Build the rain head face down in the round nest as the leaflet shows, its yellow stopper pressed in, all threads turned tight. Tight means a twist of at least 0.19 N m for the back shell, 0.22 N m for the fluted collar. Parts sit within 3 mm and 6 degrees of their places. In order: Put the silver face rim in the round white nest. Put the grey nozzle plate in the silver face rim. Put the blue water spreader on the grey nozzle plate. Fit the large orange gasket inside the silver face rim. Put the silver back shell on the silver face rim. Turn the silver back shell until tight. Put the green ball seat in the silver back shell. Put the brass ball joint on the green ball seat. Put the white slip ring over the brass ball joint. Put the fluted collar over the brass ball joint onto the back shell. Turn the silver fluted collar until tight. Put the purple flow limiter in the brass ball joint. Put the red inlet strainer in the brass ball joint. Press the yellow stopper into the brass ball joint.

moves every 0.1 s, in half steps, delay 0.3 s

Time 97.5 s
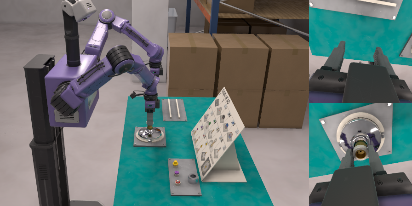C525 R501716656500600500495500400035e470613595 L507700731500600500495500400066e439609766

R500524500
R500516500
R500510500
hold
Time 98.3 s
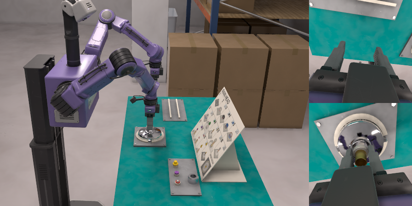C525 R501722657500600500495500400035e472616596 L507700731500600500495500400066e439609766

hold
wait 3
R498478499500500500510
R500454497
R504430493
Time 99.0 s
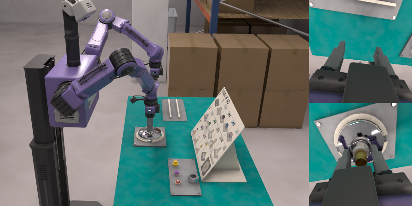C525 R501722657500600500495500400048e472616596 L507700731500600500495500400066e439609766

R509418481500498500500e477470459
R525428450500494500500e480480438
R543448418500490500500e486492419
R556472390500490500500e492506408
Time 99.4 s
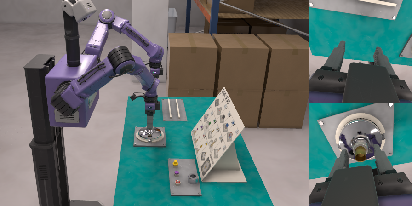C525 R501716656500600500495500400058e470613595 L507700731500600500495500400066e439609766

R561492375499488502500e495516405
R564504370499488502500e497524407
R565512368499488502500e497530412
R566514369500488500500e495534418
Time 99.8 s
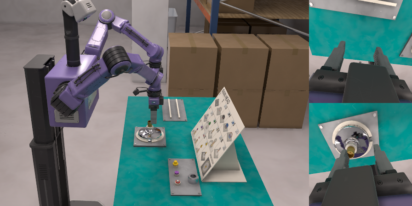C525 R506707646501600500499500400058e467611583 L507700732500600500495500400066e439610766

R566518367500488500500e493536422
R566518367498488499500e491538428
R566518367498488499500e493540435
R565518368498488499500e493542441
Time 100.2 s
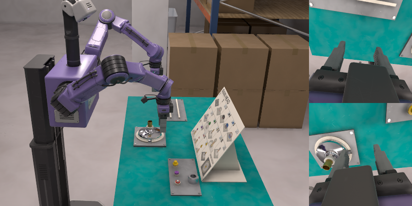C525 R516708625500600500506500400058e466615569 L507700731500600500495500400066e439609766

R566516367498488499500e495544448
R566518367498490499500e497544455
R568518368500490500500e500546463
R566522369500488500500e507550471
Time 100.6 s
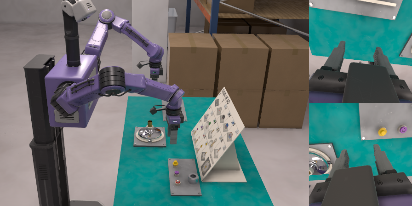C525 R526710604500600501513501401058e465622558 L507700731500600500495500400066e439609766

R564528372500488500500e511552478
R556538384498488499500e516554485
R549546402498490499500
R534548431
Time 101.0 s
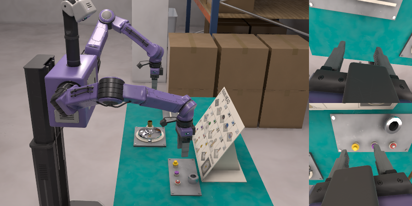C525 R537713583500600501519501402058e465629551 L507700731500600500495500400066e439609766

R521542460498496499500
R512528484
hold
R501506498
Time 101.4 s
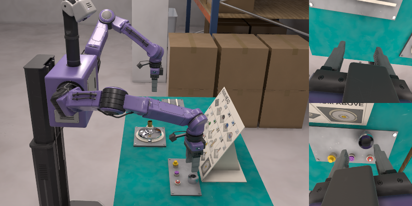C525 R545720566499600501524501403058e467637549 L507700731500600500495500400066e439609766

R500502500
hold
hold
R499514502
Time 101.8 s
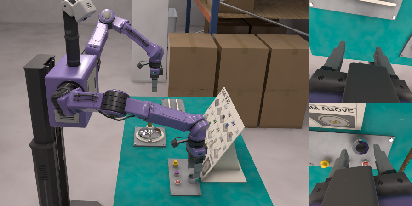C525 R546724564500600500525500403058e468640550 L507700731500600500495500400066e439609766

R499526502
R497538500
R498540499
R500538500
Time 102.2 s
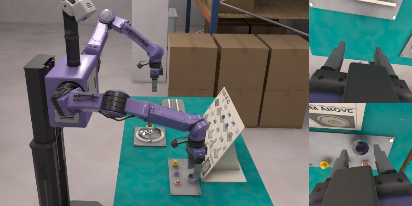C525 R546725564500600500525500403058e468640550 L507700731500600500495500400066e439609766

R500530500
R500518500
hold
hold
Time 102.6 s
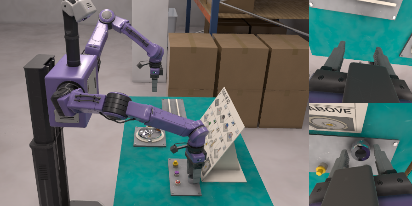C525 R546731564500600500525500403058e470642550 L507700731500600500495500400066e439609766

hold
hold
R500500500500500500460
R500500500500500500460
R500500500500500500460
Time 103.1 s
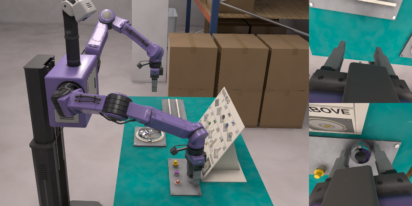C525 R546733563500600500525500403058e470643550 L507700731500600500495500400066e439609766

R500500500500500500490
R500492500500500500490
R500480500500500500490
R498456506500478500500e488486489
R491426516500442500500e482476484
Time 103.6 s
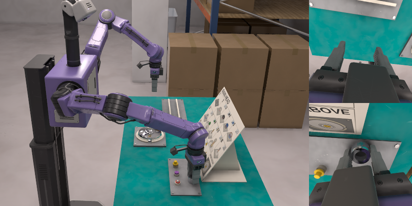C525 R546733563500600500525500403043e470643550 L507700731500600500495500400066e439609766

R480408538500404500500e473468479
R466406566500376500500e473468479
R454420590500362500500e476474482
R445440609499356502500e484484488
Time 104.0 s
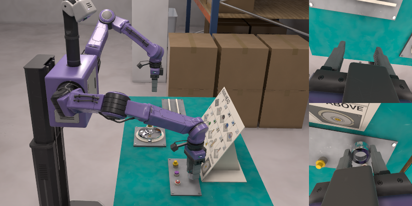C525 R545725565500600500541500409043e469641549 L507700731500600500495500400066e439609766

R440458617499354502500
R436472625500354500500
R435482626500354500500e508504507
R435486629502354501500e515508513
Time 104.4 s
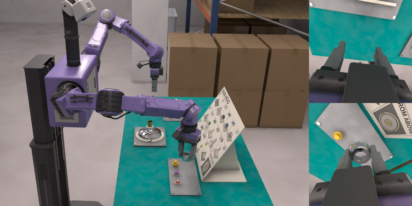C525 R538713579500600500592500461043e464637546 L507700731500600500495500400066e440609766

R435488629502354501500e521510521
R435488629502354501500e526510528
R433490628500352500500e531512535
R433488628500352500500e535514542
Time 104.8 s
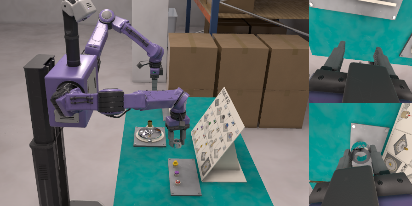C525 R528710599500600500592500540043e465636547 L507700731500600500495500400066e439609766

R433490628500352500500e539516550
R435488629502354501500e541518557
R435490629502354501500e543522567
R435492629502354501500e543526575
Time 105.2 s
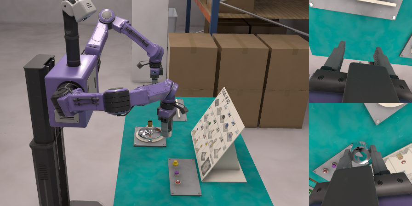C525 R519708620500600499534501594043e470638552 L507700731500600500495500400066e439609766

R436496622502360501500e540532575
R441500613502370501500e536534577
R451506593503392500500e528534565
R466514566501424498500e520530550
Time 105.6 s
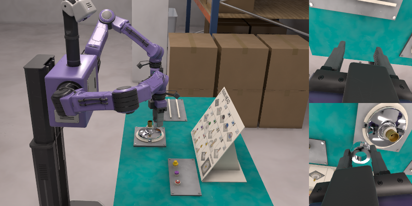C525 R509706641500600499456501590043e477641562 L507700731500600500495500400066e439609766

R480516538501454498500
R490512518
hold
hold
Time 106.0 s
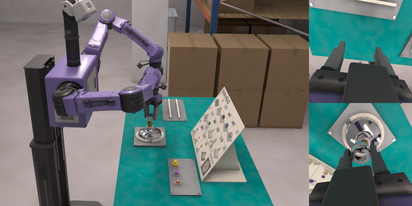C525 R501708655500600500414500552043e482646573 L507700732500600500495500400066e439609766

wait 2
R500506500
R500510500
R500512500
R500512500
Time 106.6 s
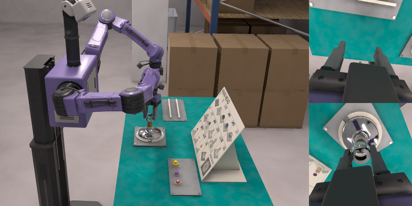C525 R501709656500600500411500546043e483648575 L507700731500600500495500400066e439609766

R500512500
R500514500
R500524500
R500532500
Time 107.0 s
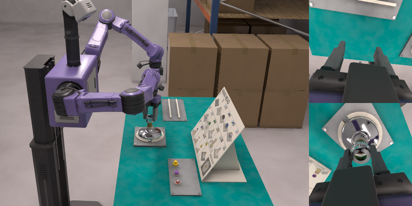C525 R501710657500600500411500546043e483649575 L507700731500600500495500400066e439609766

R500534500
R500530500
R500522500
R500516500
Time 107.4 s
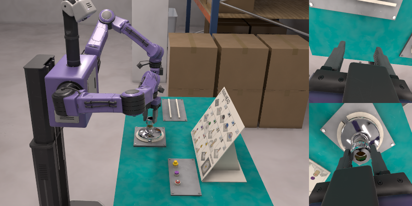C525 R501714657500600500411500546043e483650575 L507700731500600500495500400066e439609766

hold
hold
hold
hold
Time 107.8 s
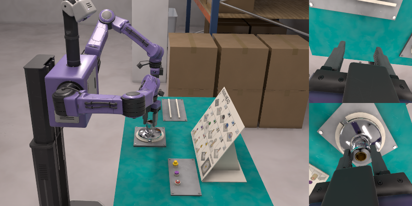C525 R501718657500600500411500546043e483652575 L507700731500600500495500400066e439609766

hold
R500502500
R500510500
R500518500
R500520500
R501518498e502518501
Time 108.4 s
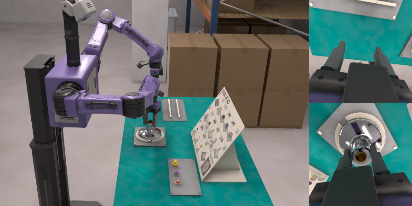C525 R501719657500600500411500546043e483653575 L507700731500600500495500400066e439609766

R498512499
R498508499
R500506500
hold
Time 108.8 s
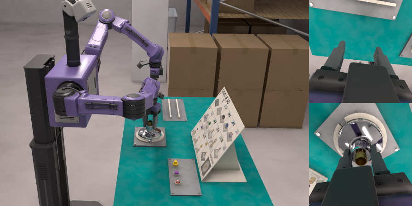C525 R501722657500600500411500546043e484654575 L507700731500600500495500400066e439609766

hold
hold
R500504497500536500500
R500504497500574500500
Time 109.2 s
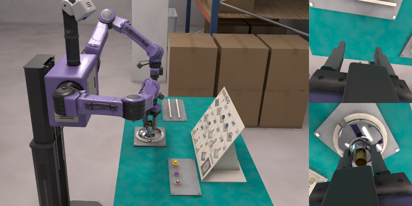C525 R501722657500600500411500546043e484656575 L507700731500600500495500400066e440609766

R500504497500614500500e499466507
R500504497500636500500
R500504497500650500500e497454513
R500504497500656500500
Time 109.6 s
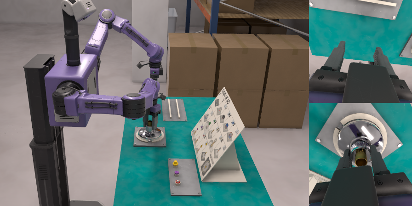C525 R501722657500600500424500565043e484654575 L507700731500600500495500400066e440609766

R498504499500660500500e494450516
R498504499500660500500
R498504499500660500500
R498504499500660500500e487442524
